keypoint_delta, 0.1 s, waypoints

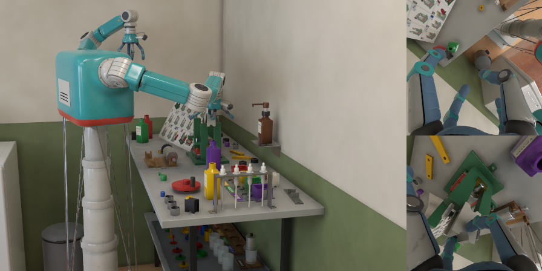R 40 439 2414, -9 94 34, -97 -1 -22, 126, tips 0 -98 106, -9 0 107, 0 101 103, -46 0 126. L -377 170 2749, 0 100 0, 36 0 -93, 26, tips 0 20 123, 65 0 123, 0 -20 123, -66 0 123. Base. Camera 646, 0 21 98, 100 0 0

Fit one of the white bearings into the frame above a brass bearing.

R501554499499499501499499502t500499500i496500497m500500500r507500500 L499500501503500493500500502i499500500m500500501r501500500 B500500500
